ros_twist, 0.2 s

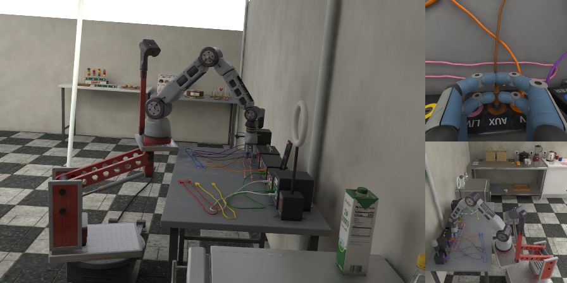R 756 -294 844, 4 6 -100, 25 97 7, 0, tips 18 -5 131, 18 5 131, -18 10 131, -18 -10 131. Base. Camera -95 -2401 1420, 28 94 -21, 96 -27 7

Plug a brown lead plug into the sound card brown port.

twist: {linear: {x: 0.021, y: -0.007, z: 0.000}, angular: {x: 0.00, y: 0.00, z: 0.00}}
gripper: {position: 0.000}
thumb: {thumb_x: 0.000, thumb_y: 0.000, thumb_z: 0.000}
index: {index_x: 0.000, index_y: 0.000, index_z: 0.000}
middle: {middle_x: 0.000, middle_y: 0.000, middle_z: 0.000}
ring: {ring_x: 0.000, ring_y: 0.000, ring_z: 0.000}
cmd_vel: {linear: {x: 0.000, y: 0.000}, angular: {z: 0.00}}
